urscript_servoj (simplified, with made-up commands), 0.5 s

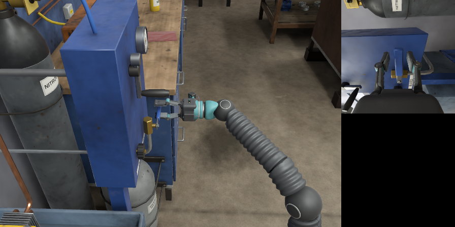R joints 27 10 65 78 52 19, 690 -125 1048, 92 39 0, 0 -1 -100, 44. Torso joints 45. Camera 242 635 1711, 37 -70 -61, -89 -45 -3
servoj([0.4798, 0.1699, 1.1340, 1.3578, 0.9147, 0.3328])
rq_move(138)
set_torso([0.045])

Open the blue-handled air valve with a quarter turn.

servoj([0.4790, 0.1734, 1.1229, 1.3518, 0.9174, 0.3285])
rq_move(254)
